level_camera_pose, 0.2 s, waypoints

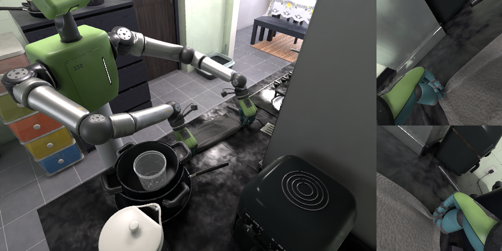R -12 776 632, 0 100 0, 57 0 -82, 0, tips 15 35 124, 22 49 125, 7 49 126, -13 47 122, -28 49 110. L 264 784 831, -3 100 4, -50 -4 86, 0, tips 15 -37 125, 21 -53 126, 2 -51 126, -13 -47 122, -27 -49 109. Camera 1659, -2 69 72, 100 3 0
R497694408500600500557500418000t500500500i500500500m500500500r500500500l500500500 L566696458497600504450496586000t500500500i500500500m500500500r500500500l500500500

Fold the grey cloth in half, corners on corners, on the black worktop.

Rt503530487i497483491m498490494r500501500 L566697458497600504450495586000t505465483i499520491m502511494
